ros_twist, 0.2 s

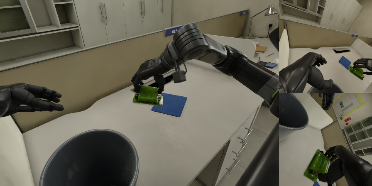R 452 -66 344, 27 -22 -94, 78 62 8, 61, tips 15 11 125, 21 88 125, 4 86 125, -12 80 122, -28 82 109. L 500 222 410, -20 -79 -58, -98 16 12, 60, tips 15 -12 125, 21 -86 126, 4 -89 125, -12 -90 122, -27 -92 108. Camera 87 260 633, 68 -52 -52, -64 -77 -6

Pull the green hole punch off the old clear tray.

right_twist: {linear: {x: -0.087, y: 0.137, z: 0.167}, angular: {x: 0.05, y: -0.05, z: 0.54}}
right_gripper: {position: 0.046}
right_thumb: {thumb_x: 0.000, thumb_y: 0.000, thumb_z: 0.000}
right_index: {index_x: 0.000, index_y: 0.000, index_z: 0.000}
right_middle: {middle_x: 0.000, middle_y: 0.000, middle_z: 0.000}
right_ring: {ring_x: 0.000, ring_y: 0.000, ring_z: 0.000}
right_little: {little_x: 0.000, little_y: 0.000, little_z: 0.000}
left_twist: {linear: {x: -0.122, y: 0.012, z: -0.009}, angular: {x: -0.68, y: 0.16, z: -0.05}}
left_gripper: {position: 0.070}
left_thumb: {thumb_x: 0.005, thumb_y: -0.004, thumb_z: 0.001}
left_index: {index_x: 0.000, index_y: -0.005, index_z: 0.001}
left_middle: {middle_x: 0.000, middle_y: 0.000, middle_z: 0.000}
left_ring: {ring_x: 0.000, ring_y: 0.000, ring_z: 0.000}
left_little: {little_x: 0.000, little_y: 0.000, little_z: 0.000}
